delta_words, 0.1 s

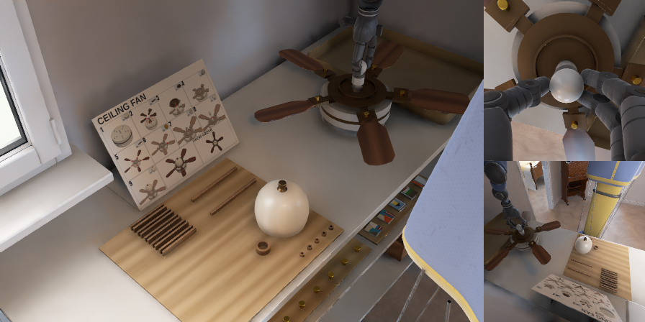R 353 985 1557, -1 100 0, 44 1 90, 36, tips 0 -29 177, 15 30 179, -15 28 178. Base. Camera 1996, -2 66 75, 100 3 0

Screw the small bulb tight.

R left 1 up 1 cw 2 close 16t500508498i500492498m500495499 B500500500
